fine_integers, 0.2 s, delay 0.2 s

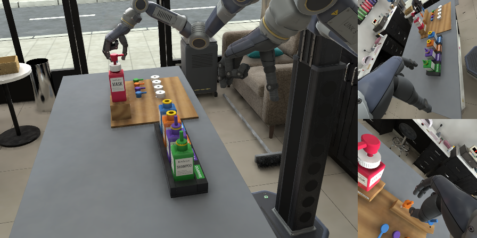R 582 -362 198, 0 0 -100, 100 1 0, 32, tips 15 23 124, 24 70 125, 6 71 126, -10 40 66, -21 40 59. L 381 447 351, 0 0 -100, -48 87 0, 96, tips 15 12 123, 23 -106 124, 6 -106 125, -10 -40 66, -21 -39 60. Base. Camera 683 1043 627, -22 -86 -46, -96 26 -3
58244,-36243,19844,-22127,-22300,16,3204,1521,2341,12436,2390,7037,12495,627,7054,12550,-997,3985,6578,-2120,3950,5921,38138,44654,35108,7855,-30390,18,9600,1514,1231,12299,2322,-10553,12429,594,-10618,12530,-1013,-3996,6582,-2129,-3854,6009,0,0,0

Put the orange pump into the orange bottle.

58748,-36738,19147,-22124,-22298,32,3196,1532,2349,12437,2387,7043,12493,624,7059,12547,-1009,4047,6485,-2090,3954,5932,38133,44661,35105,7853,-30388,17,9600,1507,1198,12309,2258,-10566,12423,550,-10620,12530,-1023,-4001,6582,-2075,-3865,6052,-1,-5,0
